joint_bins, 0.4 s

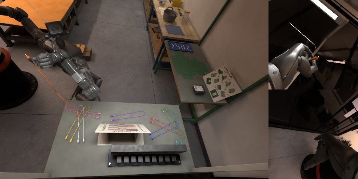R joints 20 114 24 108 113 -87 26, 316 -391 1326, 0 0 -100, 100 0 0, 72, tips 15 -12 123, 15 106 124, 6 43 74, -10 40 67, -22 39 60. L joints 102 62 -38 135 13 -93 120, 347 308 1568, 94 -19 28, -2 -86 -51, 2, tips 18 -34 106, 18 -56 108, 6 -46 63, -10 -43 56, -22 -42 51. Torso joints 339. Base. Camera 493 937 2057, -55 -20 -81, -53 84 15

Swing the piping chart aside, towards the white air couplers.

128 128 128 128 128 128 128 190 128 128 128 128 128 128 128 128 128 128 128 128 128 128 128 148 102 123 117 109 117 123 0 128 130 129 128 127 129 128 128 128 128 128 128 128 128 128 128 128 128 128
